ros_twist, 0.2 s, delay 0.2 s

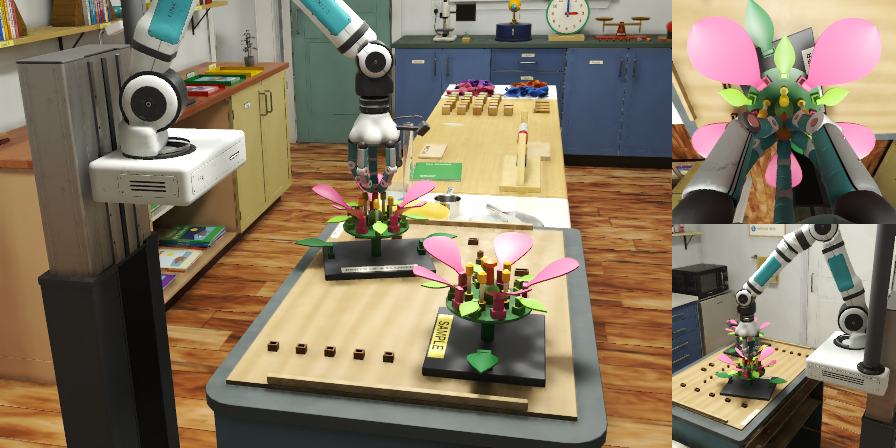R 475 120 181, 0 0 -100, -83 -56 0, 18, tips 0 -16 147, 16 -5 147, 10 14 147, -10 14 147, -17 -5 146. Base. Camera 770 -1396 634, -23 92 -33, 97 23 -3

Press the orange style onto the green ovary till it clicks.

twist: {linear: {x: 0.001, y: 0.000, z: -0.030}, angular: {x: 0.04, y: 0.01, z: 0.00}}
gripper: {position: 0.003}
thumb: {thumb_x: 0.000, thumb_y: 0.000, thumb_z: 0.000}
index: {index_x: 0.000, index_y: 0.000, index_z: 0.000}
middle: {middle_x: 0.000, middle_y: 0.000, middle_z: 0.000}
ring: {ring_x: 0.000, ring_y: 0.000, ring_z: 0.000}
little: {little_x: 0.000, little_y: 0.000, little_z: 0.000}
cmd_vel: {linear: {x: 0.000, y: 0.000}, angular: {z: 0.00}}
